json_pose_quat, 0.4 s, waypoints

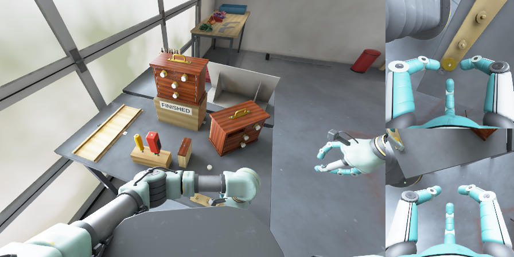R 334 -463 1050, 28 15 -95, 39 -92 -3, 40, tips 0 -28 146, 24 14 147, -24 14 147. L 288 -180 815, 0 0 -100, 81 59 0, 43, tips 0 30 132, 26 -14 132, -25 -15 132. Base. Head -4 47. Camera 104 -10 1508, 68 -5 -73, -7 -100 0
{"right": {"position": [0.334, -0.463, 1.050], "rotation": [0.047, -0.968, -0.192, -0.152], "gripper": 0.040, "thumb": [0.000, -0.028, 0.146], "index": [0.024, 0.014, 0.147], "middle": [-0.024, 0.014, 0.147]}, "left": {"position": [0.288, -0.180, 0.815], "rotation": [0.001, -0.453, -0.892, 0.001], "gripper": 0.043, "thumb": [0.000, 0.030, 0.132], "index": [0.026, -0.014, 0.132], "middle": [-0.025, -0.015, 0.132]}, "base": [0.000, 0.000, 0.000], "head": [-0.070, 0.820]}

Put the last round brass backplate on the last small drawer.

{"right": {"thumb": [0.000, -0.027, 0.146], "index": [0.025, 0.014, 0.146], "middle": [-0.025, 0.014, 0.146]}, "left": {"position": [0.288, -0.178, 0.795], "rotation": [0.001, -0.453, -0.891, 0.001]}, "head": [-0.071, 0.820]}
